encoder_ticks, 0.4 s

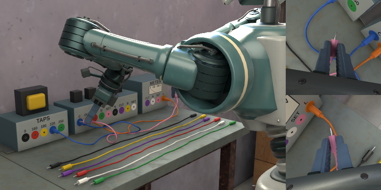R joints 110 42 -122 105 -111 74 -73, 532 -267 865, 39 -32 -87, -65 -76 -1, 12. L joints 106 27 -118 100 -108 80 -64, 530 176 864, 38 34 -86, 66 -75 0, 11. Torso joints 307. Base. Camera -443 943 1253, 67 -70 -24, -72 -69 0
3296,2528,654,3241,781,2892,1221,12,3256,2361,708,3191,821,2960,1324,11,307,0,0,2048

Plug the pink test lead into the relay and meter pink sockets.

3293,2584,653,3224,769,2736,921,0,3235,2233,739,3104,811,2859,1127,0,307,0,0,2048
